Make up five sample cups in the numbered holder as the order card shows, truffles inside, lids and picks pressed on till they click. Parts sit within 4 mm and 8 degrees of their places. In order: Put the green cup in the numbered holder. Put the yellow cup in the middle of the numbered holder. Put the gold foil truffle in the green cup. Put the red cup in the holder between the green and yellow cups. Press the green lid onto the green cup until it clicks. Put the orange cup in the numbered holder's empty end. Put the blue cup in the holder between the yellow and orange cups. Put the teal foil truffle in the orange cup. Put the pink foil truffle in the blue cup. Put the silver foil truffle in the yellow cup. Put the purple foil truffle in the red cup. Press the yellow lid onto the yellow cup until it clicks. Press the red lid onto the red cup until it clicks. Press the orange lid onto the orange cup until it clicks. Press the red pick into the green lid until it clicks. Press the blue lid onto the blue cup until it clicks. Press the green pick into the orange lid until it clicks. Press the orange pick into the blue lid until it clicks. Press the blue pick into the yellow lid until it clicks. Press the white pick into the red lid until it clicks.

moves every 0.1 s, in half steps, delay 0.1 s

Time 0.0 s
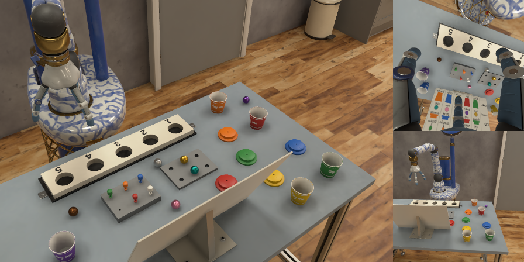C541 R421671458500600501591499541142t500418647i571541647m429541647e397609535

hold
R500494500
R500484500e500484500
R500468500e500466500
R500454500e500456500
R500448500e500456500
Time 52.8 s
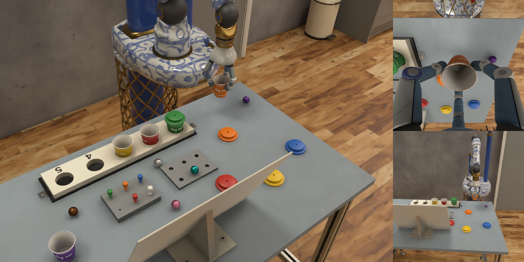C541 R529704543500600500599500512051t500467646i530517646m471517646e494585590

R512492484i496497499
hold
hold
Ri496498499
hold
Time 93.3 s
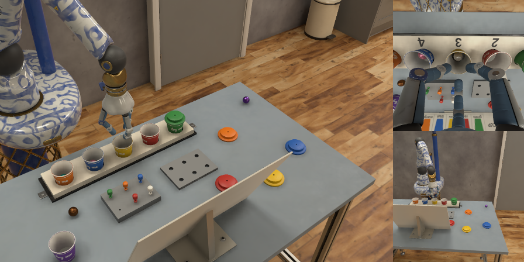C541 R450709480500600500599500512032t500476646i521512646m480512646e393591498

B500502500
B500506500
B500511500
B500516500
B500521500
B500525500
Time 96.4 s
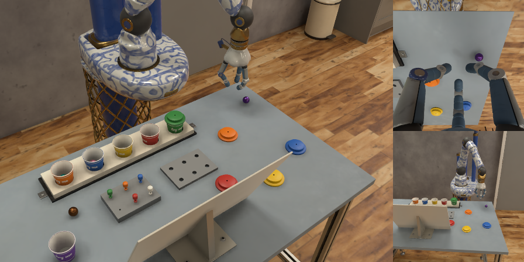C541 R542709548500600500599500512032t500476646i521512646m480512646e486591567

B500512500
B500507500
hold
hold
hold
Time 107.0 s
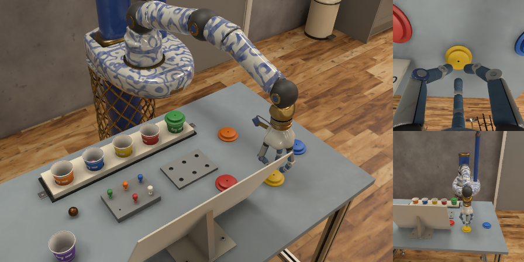C541 R567723460507599492598495519026t500479646i518510646m482510646e512643525

R500532500
R500524500
R498516500
R496508506
R490508512t500499501i501500501
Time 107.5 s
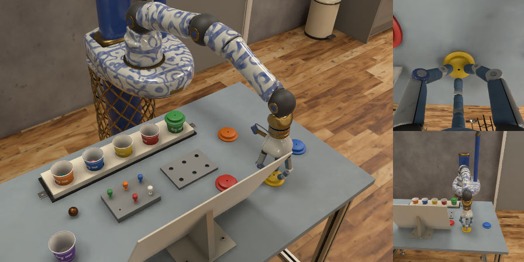C541 R567730460507599492598495519025t500480646i517510646m482510646e512646525

R486508518
R481506521502500502500
R479506523t500497502i504499501
R479506523t500496502
R481506521i505499501
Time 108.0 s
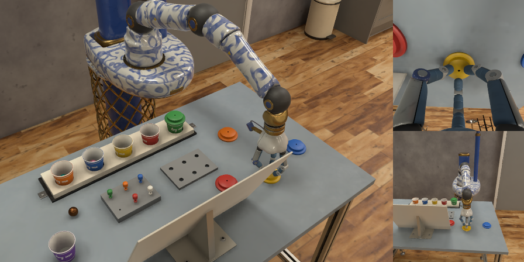C541 R564730464506599492598495519024t500481646i516511646m482510646e511639527

R486506518502500502500t500495502
R490506512i504499501
Rt500495502i504499502
Rt500495502
Rt500495502i503501502
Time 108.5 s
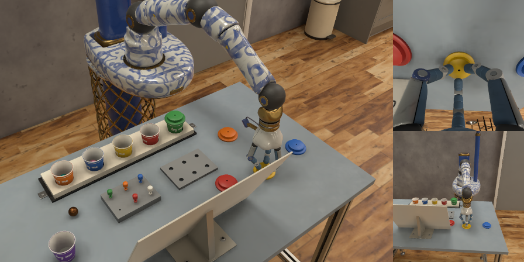C541 R561730467506600493598496519025t500480646i518509646m482510646e510634528

R500506500t500492502i506503502m498502501
R500496500504504502500t500485501i512507501m493505500
R498486498508508506500t500477501i518511501m488507500
R498480500510510508500t500478499i519512499m485508500
R498480502510510506500t500487499i513509499m485508500
R500488502506506504500t500496499i506505499
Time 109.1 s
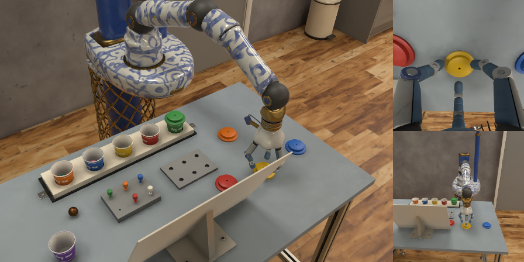C541 R561727468502600497599499514059t500458648i534518647m471517647e510637527

Rt500501500i501502500
hold
Rm499501500
R500502500t500503500i498499500m503499500
R500514500t500508500i493496500m508496500
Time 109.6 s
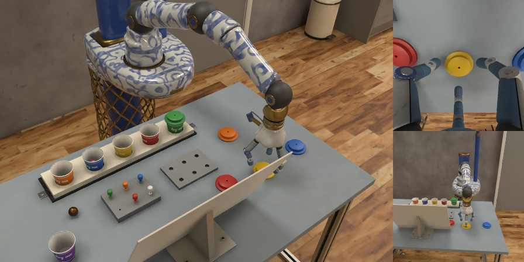C541 R561726468500600500599500512074t500455647i539523647m462522646e511638527

R502528500t500512500i490494500m510494500
R502530500t500512500i489494500m510494500
R500526500t500503499i497498499m503498499
R500518500t500506498i492495498m508495498
R500512500t500502500i498499500m501499500
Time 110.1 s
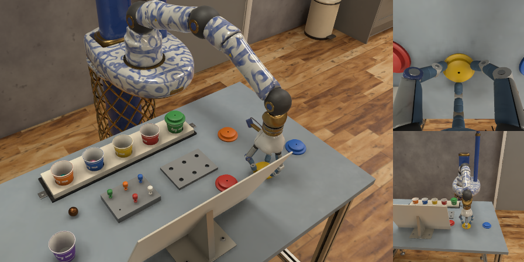C541 R561732468500600500599500512051t500467646i530517646m471517646e512641526

R500508500t500506499i494496499m506497499
Rt500509498i490495497m509495497
Rt500510497i488493496m512494496
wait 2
R492484500
R480462501
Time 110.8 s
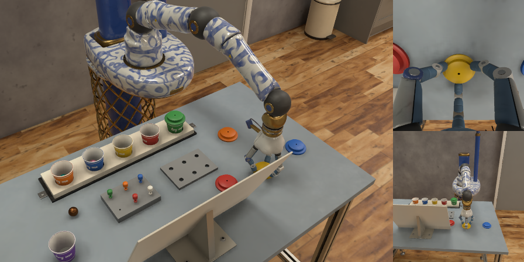C541 R561732468500600500599500512048t500469646i528516646m472516646e512642526

R452444503
R424440506
R408444507e451412521
R400452507
R396456507
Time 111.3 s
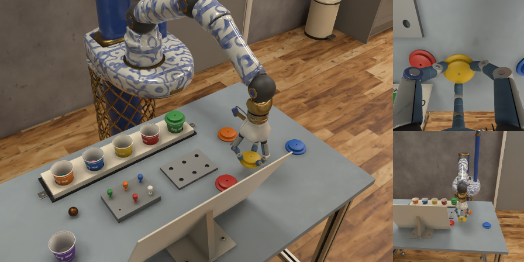C541 R546720469501600500599499512048t500469646i528516646m473516646e503624529

R394460507
R392464509
R392468509
R390472507
R390476507
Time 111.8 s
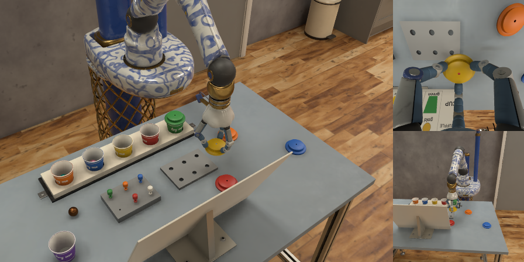C541 R519710471501600500599499512048t500469646i528516646m473516646e487607535

R390484507
R390492507
R390500507i488494497m511493497
R390504509
R390506509
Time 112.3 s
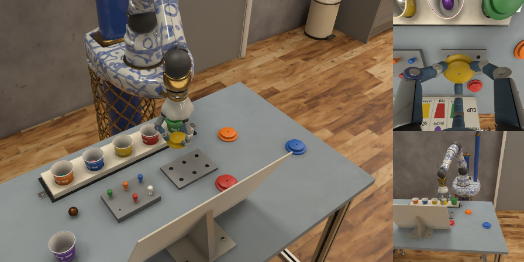C541 R492707474501600500599499512048t500469646i528516646m473516646e473599539

R388506509500500502500
R390508507
R396508507
R414506506
R436504506
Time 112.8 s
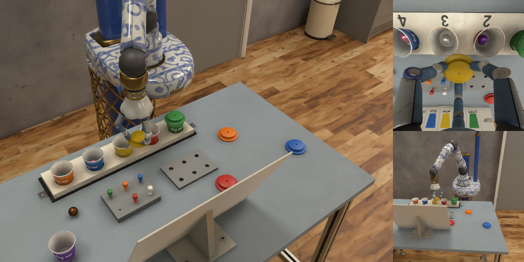C541 R461709476501600500599499512048t500469646i528517646m472516646e462597540

R464502503
hold
R500500500
hold
R500502502
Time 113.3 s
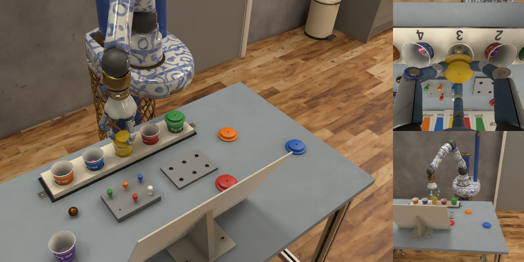C541 R452710477500600500599500512048t500469646i528517646m472516646e458597540

R494510512
R487518522
R487518520
R492516512
R498512504
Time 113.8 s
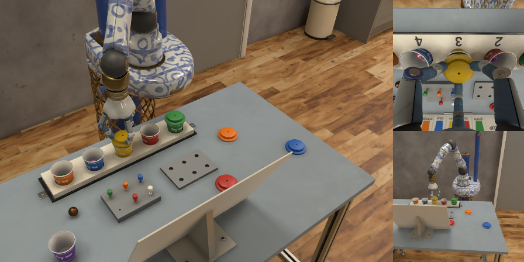C541 R450713480500600500599500512048t500469646i528517646m472516646e458597541

R500510502
R500512500
R500516500
R500518500
R500522500
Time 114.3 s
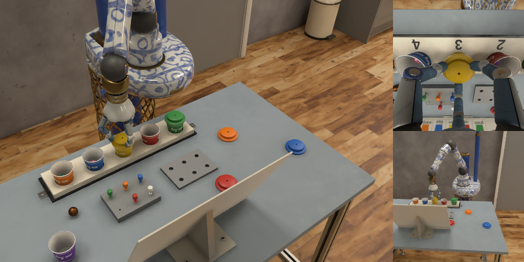C541 R450716481500600500599500512048t500469646i528517646m473516646e457598539

R500526500
R500526500
hold
hold
R500516500
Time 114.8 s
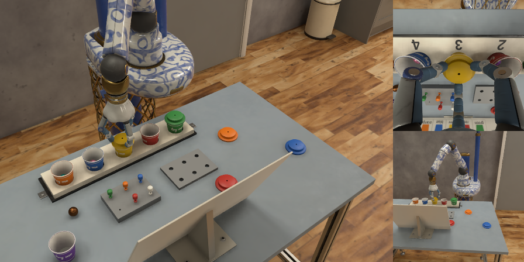C541 R449716481500600499599500512048t500469646i528517645m472516646e457598539

R500506500
R500496500e510498504
R500486500e510494508
R500484500
R500488500
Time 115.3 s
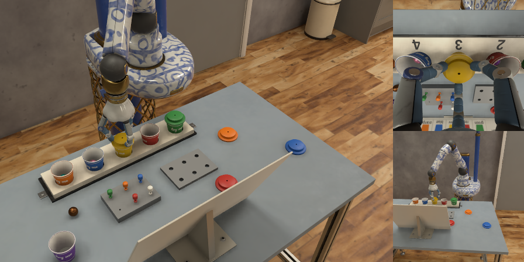C541 R450715481500600500599500512048t500469646i528517646m472516646e458597540

hold
hold
hold
hold
hold
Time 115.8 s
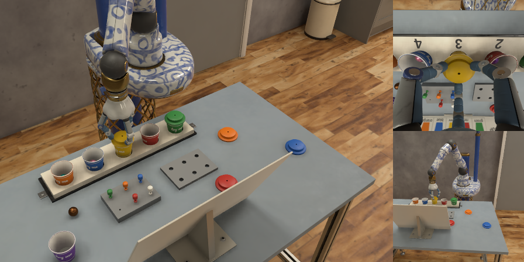C541 R450714481500600500599500512048t500469646i528517646m472516646e458597541

R500506500t500507498i491495497m509495497
R500512500t500502499i497498499m503498499
R500512498t500499500i501500500m499500500
R500506498t500499500i501501500m499501500
R500500500t500498500i501501500m498501500
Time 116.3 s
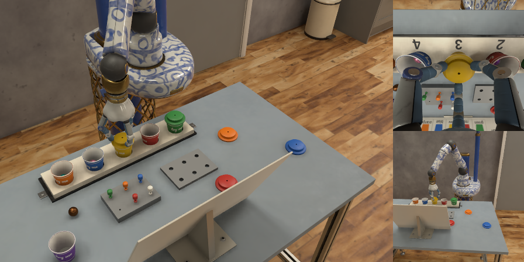C541 R450716481500600500599500512050t500468646i529517647m472516646e458598539

Rt500498500i502501500m498501500
R500498500t500496500i503502500m497502500
Rm497502500
Rt500497500i502501500
hold
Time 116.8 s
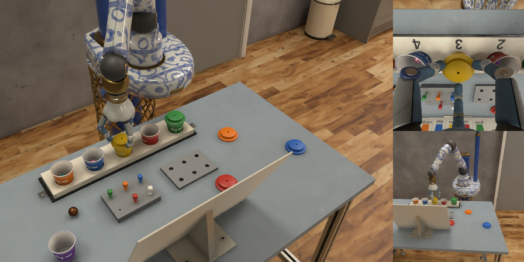C541 R450716481500600500599500512057t500464646i532519647m469518647e458598539

R500496500t500497500i502501500m498501500
R506482498500498500500t500492500i507504500m493504500
R520468493500496500500t500487500i511506500m489506500
R552470483500490500500
R583484474500484500500t500494500
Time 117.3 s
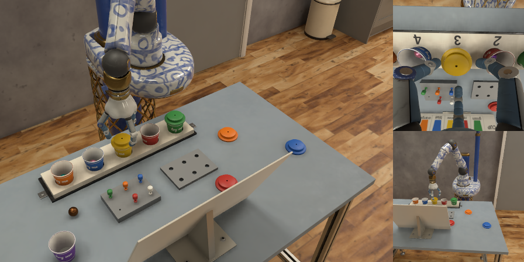C541 R452711479500600500599500514078t500452646i540523647m460523647e459596541

R601492469500482500500
R605496467500482500500m499501500
R605496467500480500500
R605500467500480500500
R603506469500482498500
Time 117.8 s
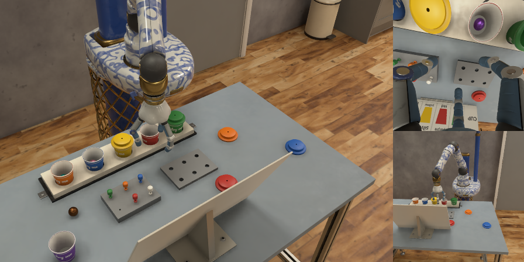C541 R479709471499600500595501531086t500449646i544525647m456525647e468600537

R601516469500482498500
R599526469498482498500
R597534469498482498500
R597536471498482500500
R597536469498482500500
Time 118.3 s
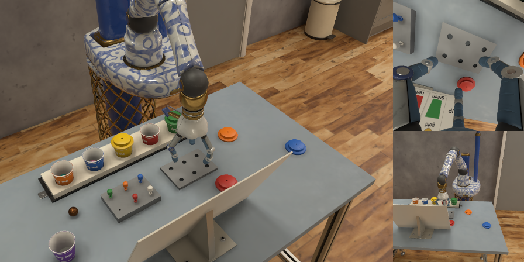C541 R505715462500600501589500546086t500449646i544525647m456525647e479610528

R597538469498482498500
R591536471500484498500
R575530476500486498500
R554522484498490498500
R528512491
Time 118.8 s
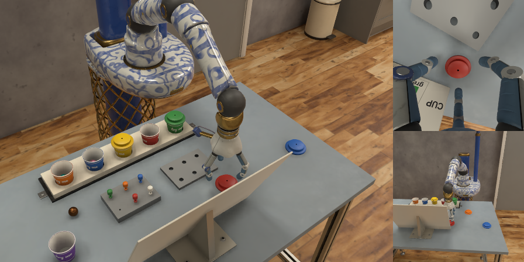C541 R528724455500600501581500559086t500449646i544525647m456525647e492627520

R510504496498498500500
R500500498
hold
hold
hold
R498516498t500506500i495497500m505497500
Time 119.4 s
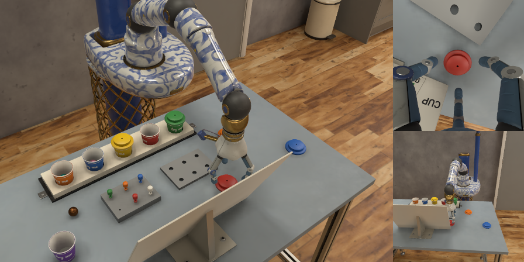C541 R531725454500600500580500560086t500449646i544525647m456525647e494631519

R498532496t500511500i490494500m510494500
R498536496t500512500i490494500m510494500
R500528498t500512500i490494500m510494500
R500520500t500511500i490494500m510494500
R500514500t500503499i495497499m505497499
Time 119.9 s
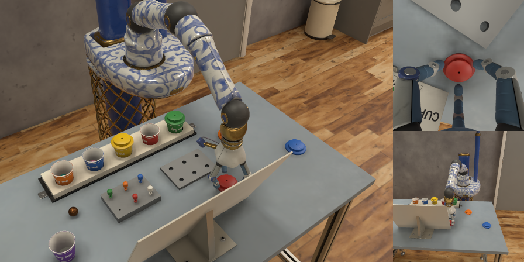C541 R530732453500600500580500560059t500464646i533519647m467519647e494634517

Rt500501500i499499500m501499500
Rt500501500i498499500m502499500
Rt500506500i494496499m507496499
Rt500509498i489494497m511494497
Rt500509497i487493496m512493496
R498504502500500500500
Ri489494497
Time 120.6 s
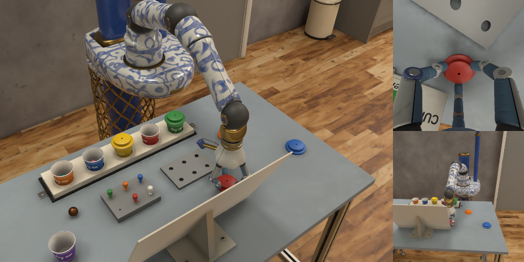C541 R530733453500600500580500560049t500468646i529517646m472516646e494635517

R500504500
hold
hold
R496482504
R488458508500502500500
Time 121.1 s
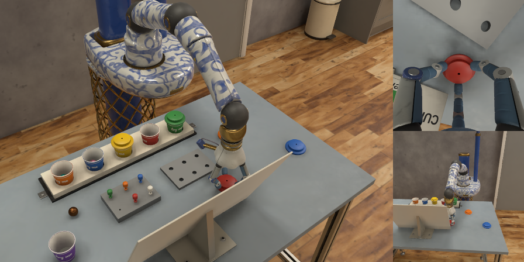C541 R530732453500600500580500560049t500468646i529517646m472516646e494635517

R467438521500508500500
R445430536500514500500
R429432546500518500500
R423438548500520502500e462416553
R419446552502520502500e462424555
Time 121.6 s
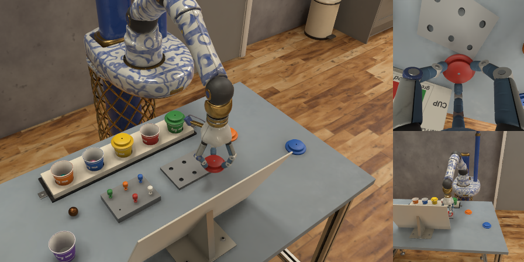C541 R518717461501600499586500551049t500468646i529517646m472516646e487618524

R416452554502522500500e458432555
R410462556502522500500
R408474557502522502500
R408490557502522502500
R408502557502524502500
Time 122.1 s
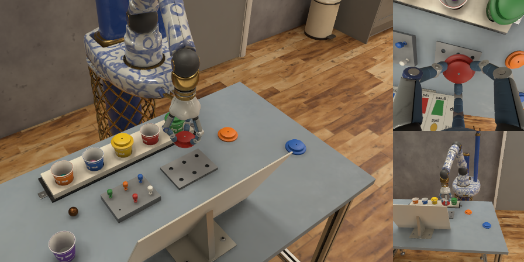C541 R495707476501600499594500533049t500468646i529517646m472516646e476600539

R406508557502524502500m511495497
R410510558502522500500
R427510548502518500500
R445508534502514502500
R472504517
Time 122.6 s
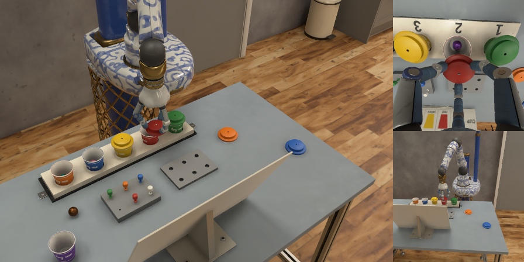C541 R475709489501600499599499515049t500468646i529517646m472516646e467592550

hold
hold
hold
R492510510
R485518520
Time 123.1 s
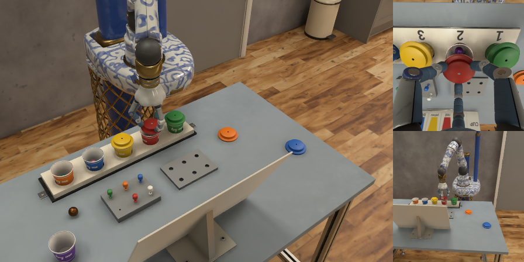C541 R471710492500600500599500512049t500468646i529517646m472516646e466592551

R487520520
R494516512
R498514504
R500512500
R500512500
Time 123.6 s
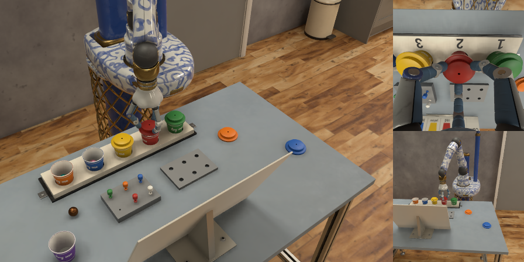C541 R469715495500600500599500512049t500468646i529517646m472516646e465592550

R500514500
R500518500
R500522500
R500524500
R500526500
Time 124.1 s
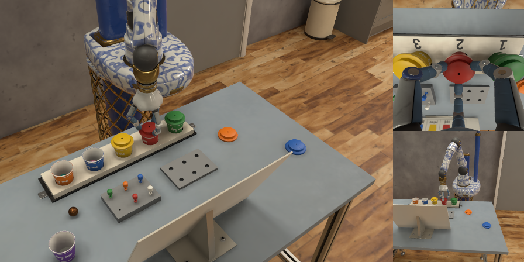C541 R469717495500600499599500512049t500468646i529516645m472516646e465593548

hold
hold
R500516500
R500506502
R500494502
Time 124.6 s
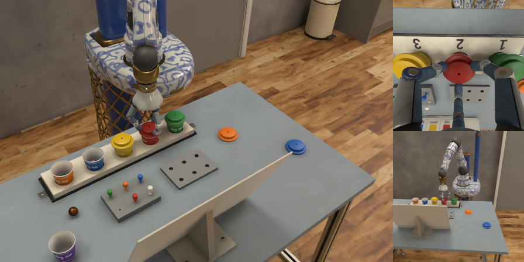C541 R469716495500600500599500512049t500468645i529517645m472516646e465593548

R500486500
R500484500
R500488500
hold
hold
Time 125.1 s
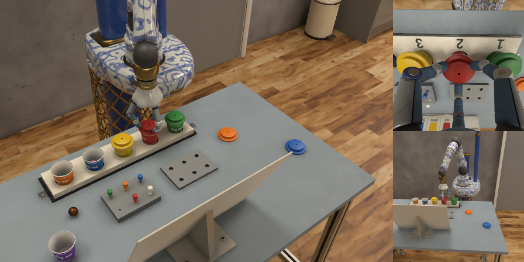C541 R469714495500600500599500512049t500468646i529517646m472516646e465592550

hold
hold
hold
R500508500t500505499i492495498m508496498
R500514500t500502500i498499500m502499500
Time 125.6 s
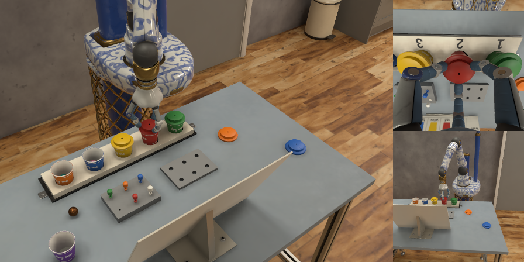C541 R469714495500600500599500512049t500468646i529517646m472516646e465592550

R502512500t500499500i501500500m499500500
R502506500t500499500i501501500m499501500
R500500500t500498500i501501500m498501500
Rt500498500i502501500m498501500
R500498500t500497500i502502500m498501500
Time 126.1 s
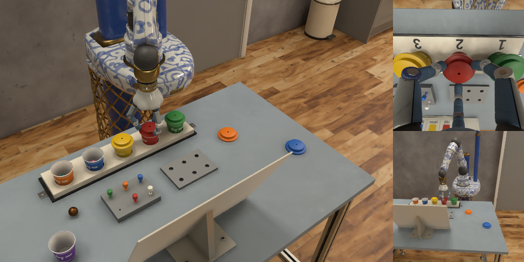C541 R469716495500600500599500512054t500466646i531518647m470517647e465593549

R500498500i502501500m498501500
Rt500498500m498501500
Rt500498500
R502496500t500497500i502501500m498502500
R506482500t500492500i507504500m493504500
R516466504t500487500i511507500m489507500
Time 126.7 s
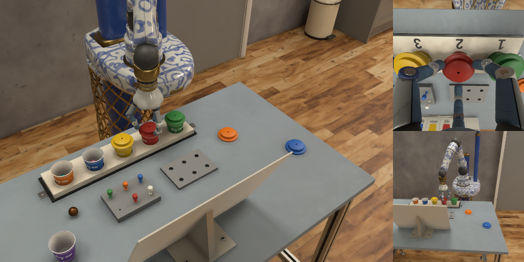C541 R470715495500600500599500512062t500461646i533519647m466519647e465592549

R546468511
R580480518
R599492523
R603496525
R601498525
